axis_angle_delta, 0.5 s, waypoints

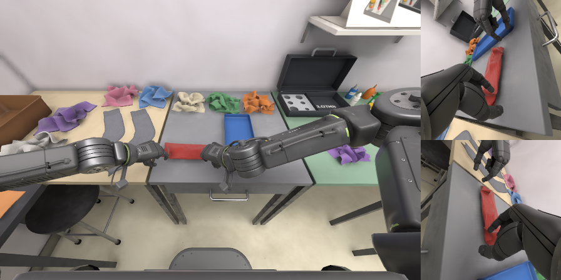R 412 0 827, 26 -1 -97, 57 81 14, 16, tips 12 20 104, 13 59 105, 5 37 63, -8 34 55, -18 33 50. L 418 179 828, 26 -1 -97, -54 83 -15, 17, tips 12 -19 104, 13 -60 105, 5 -37 62, -8 -34 55, -18 -32 50. Base. Head 0 49. Camera 131 1 1271, 66 0 -75, 0 -100 0

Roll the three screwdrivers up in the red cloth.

right position: -0.2 -0.3 0.9; rotation: 0.01 1.00 0.01 2.7; gripper: 1.6; thumb: 0.0 0.0 0.0; index: -0.1 0.0 0.0; middle: 0.0 0.0 0.0; ring: 0.0 0.0 -0.1; little: 0.0 0.0 -0.1
left position: -0.2 0.3 0.9; rotation: -0.01 1.00 0.00 2.7; gripper: 1.7; thumb: 0.0 0.0 0.0; index: 0.0 0.1 0.0; middle: 0.0 0.0 -0.1; ring: 0.0 0.0 0.0; little: 0.0 0.0 0.0
base: 0.0 0.0 0.0
